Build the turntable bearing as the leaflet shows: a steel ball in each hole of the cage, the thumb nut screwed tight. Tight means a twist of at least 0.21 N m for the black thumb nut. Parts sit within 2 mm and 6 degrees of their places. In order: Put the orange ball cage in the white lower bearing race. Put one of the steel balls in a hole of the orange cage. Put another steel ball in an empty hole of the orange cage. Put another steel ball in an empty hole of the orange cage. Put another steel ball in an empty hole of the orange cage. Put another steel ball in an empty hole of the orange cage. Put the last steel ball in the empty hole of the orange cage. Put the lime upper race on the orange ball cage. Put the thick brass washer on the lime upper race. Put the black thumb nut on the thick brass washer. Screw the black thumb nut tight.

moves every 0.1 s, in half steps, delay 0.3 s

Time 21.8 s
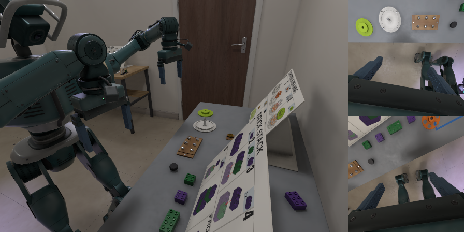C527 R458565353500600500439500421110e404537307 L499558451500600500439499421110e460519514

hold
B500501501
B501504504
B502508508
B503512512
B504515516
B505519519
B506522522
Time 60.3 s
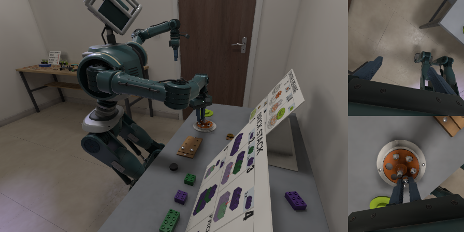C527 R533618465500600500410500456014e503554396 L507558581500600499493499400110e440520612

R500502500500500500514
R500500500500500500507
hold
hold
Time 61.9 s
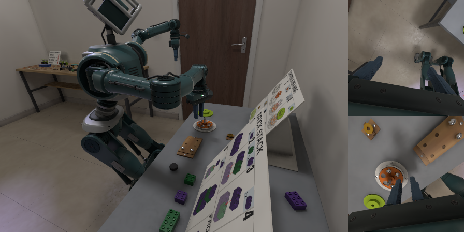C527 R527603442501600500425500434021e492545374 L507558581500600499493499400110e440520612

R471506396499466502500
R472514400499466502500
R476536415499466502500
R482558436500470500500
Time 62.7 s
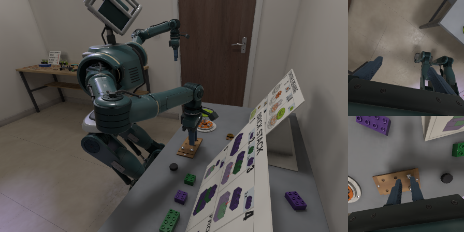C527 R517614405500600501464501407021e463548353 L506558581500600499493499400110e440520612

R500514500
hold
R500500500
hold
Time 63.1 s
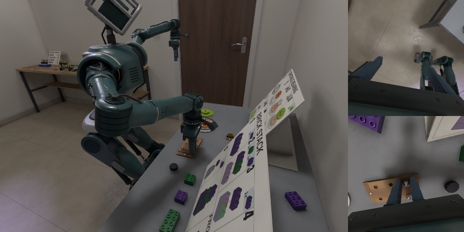C527 R517620404500600500464500407021e463549353 L507558581500600499493499400110e440520612

hold
hold
R500500500500500500479
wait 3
R500488500
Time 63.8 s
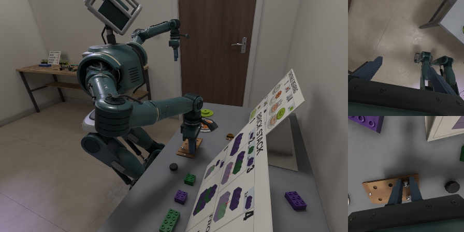C527 R517620404500600500464500407015e463549353 L507558581500600499493499400110e440520612

R500464500
R502436505
R506416511
R511410525500494500500
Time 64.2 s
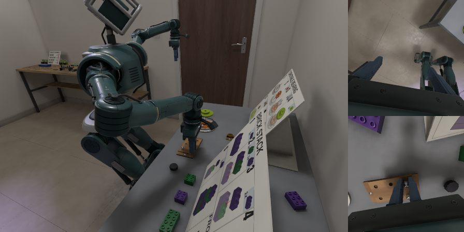C527 R517616404500600500464500407014e463548353 L507558581500600499493499400110e440520612

R516416542500484500500
R526436561499474502500
R534464578499470502500e576480546
R537486586500470500500e577488553
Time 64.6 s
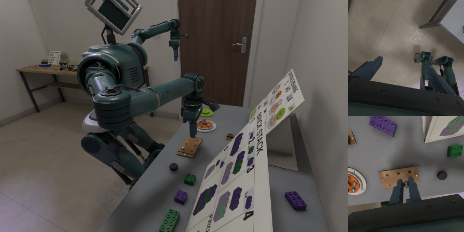C527 R519598410501600500469500405014e467543355 L506558581500600499493499400110e440520612

R539496591501470498500e575496559
R539500591501470498500e571496566
R539500591500470500500
R540500594500470500500
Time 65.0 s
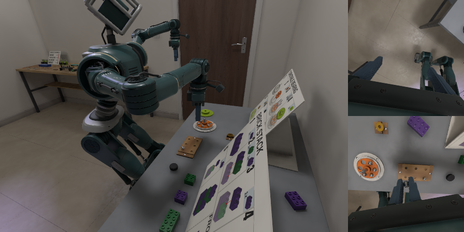C527 R527593428500600500492500400014e484541366 L506558581500600500493500400110e440520612

R539500591501470498500
R536512588503470499500
R535532581503470499500
R528556565501474498500
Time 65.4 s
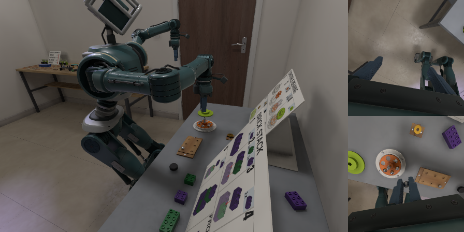C527 R535593449500600499515499401014e498540383 L507558581500600500493500400110e440520612

R518576543501480498500
R509578524500488500500
R505564509500494500500
R502540501
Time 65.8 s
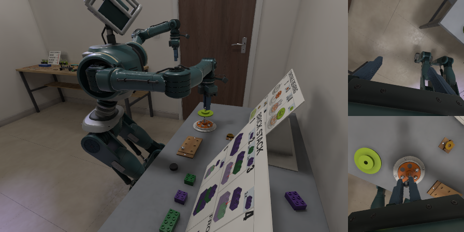C527 R541604463500600500534500406014e504546397 L507558581500600499493499400110e440520612

R500516500
hold
hold
R500512500
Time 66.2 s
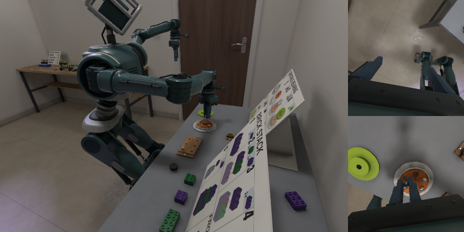C527 R541613465500600500537500407014e505551399 L507558581500600499493499400110e440520612

R502526501
R502528501
R500520500
R500510500
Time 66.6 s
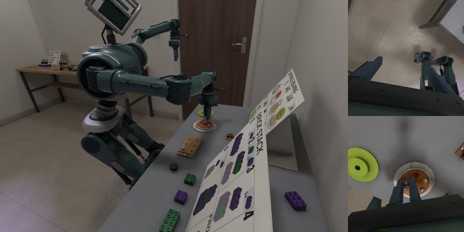C527 R542616465500600500537500407014e505552400 L507558581500600499493499400110e440520612

hold
hold
R500500500500500500514
R500500500500500500507
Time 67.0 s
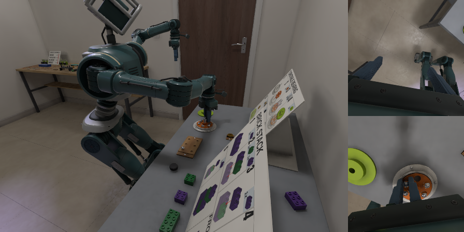C527 R542619465500600500537500407014e505554400 L507558581500600499493499400110e440520612

hold
hold
hold
hold
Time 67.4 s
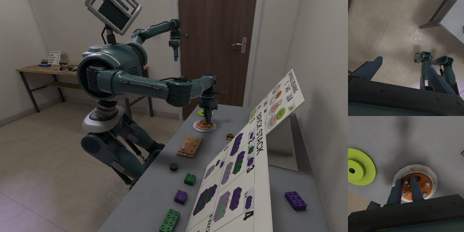C527 R542619465500600500537500407021e505554400 L507558581500600499493499400110e440520612

R500474500
R499446497
R493422490
R487412479500502500500
R477418462500506500500
R466434444500508500500
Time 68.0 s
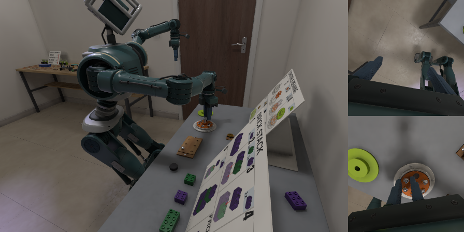C527 R541611464500600500536500407021e505548398 L507558581500600499493499400110e440520612

R455464428499510502500
R448486418499510502500e452486420
R446498413500510500500
R446500413500510500500
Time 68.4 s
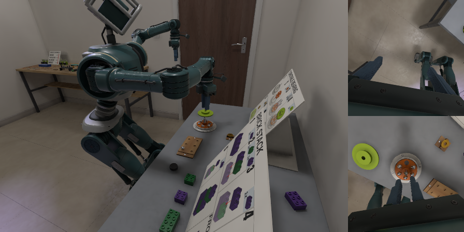C527 R536595455501600500532500405021e499542385 L507558581500600499493499400110e440520612

R446502415499512502500
R444502412499512502500
R444506412499510502500
R447512416499510502500
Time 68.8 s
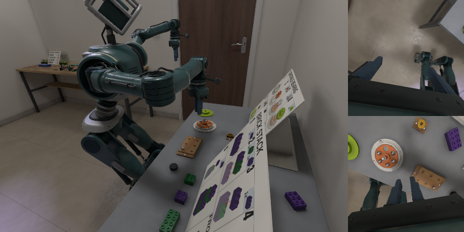C527 R524594436501600500525500403021e485541367 L507558581500600499493499400110e440520612

R454536425499510502500
R463562440499510502500
R476580461500508500500
R485584478500506500500
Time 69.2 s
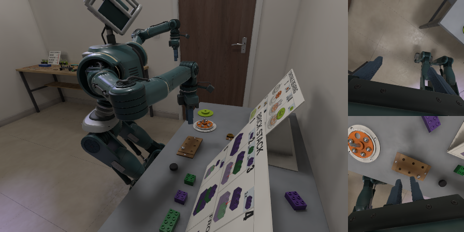C527 R513596417501600500516500401021e466543354 L507558581500600499493499400110e440520612

R495568491
R499548497
R500534500e504506502
R500526500e505500502
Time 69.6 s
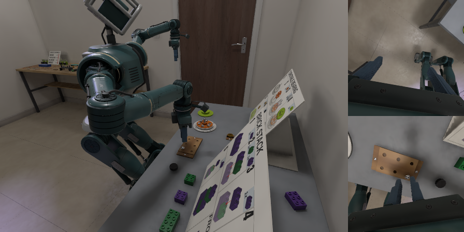C527 R508613409500600500511500401021e460549352 L507558581500600499493499400110e440520612

R500514500
R500504500
hold
hold
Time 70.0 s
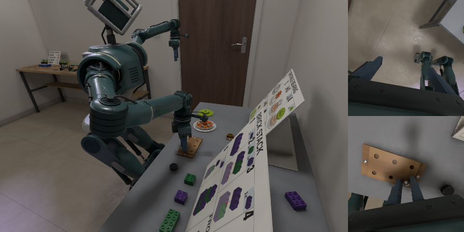C527 R508620409500600500511500401021e461549352 L507558581500600499493499400110e440520612

R500500500500500500479
hold
hold
hold
R502486501
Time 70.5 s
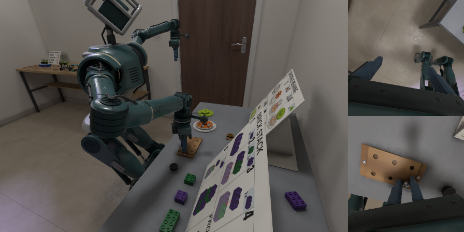C527 R508620409500600500511500401015e461549352 L507558581500600499493499400110e440520612

R503462503
R510440513
R522426529
R539434550
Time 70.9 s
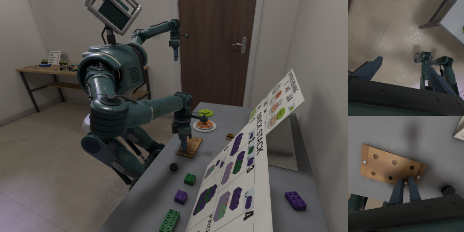C527 R508618409500600500511500401014e461548352 L507558581500600499493499400110e440520612

R554462567
R560484577
R561494579
R563498580
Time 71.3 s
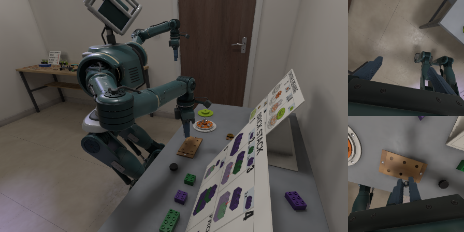C527 R514604418500600500511500401014e473545358 L506558581500600499493499400110e440520612

R565500581e573498573
R564502583e568494580
R562502582
R558514576
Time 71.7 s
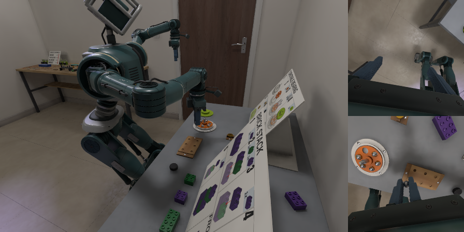C527 R528603435500600500511500401014e490545373 L506558581500600500493500400110e440520612

R556532571
R543544552
R523548527
R509538508
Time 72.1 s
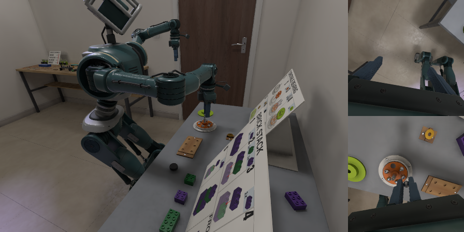C527 R541605453500600500511500401014e502547391 L506558581500600499493499400110e440520612

R502518501
hold
hold
hold
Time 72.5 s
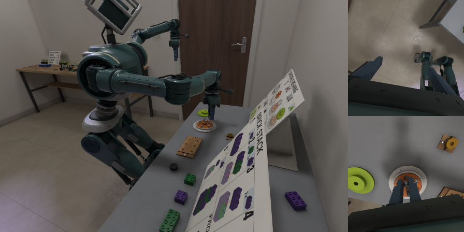C527 R546613459500600500511500401014e504551396 L507558581500600499493499400110e440520612

R501514498
R500526500
R500526500
R498520499
